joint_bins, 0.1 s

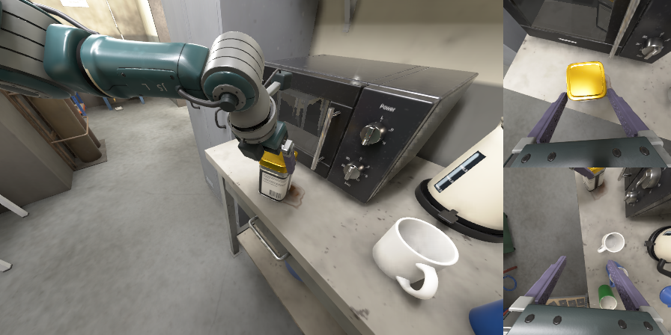R joints 82 15 -73 87 -95 97 -8, 351 -9 1144, -2 16 -99, 98 -19 -5, 80. L joints 17 53 -41 116 -159 77 70, 365 281 983, 49 18 -85, 36 -93 0, 78. Torso joints 723. Camera 150 68 1218, 45 62 -64, 80 -59 0

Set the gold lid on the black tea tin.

128 128 128 128 128 128 128 255 127 127 128 127 127 127 128 217 128
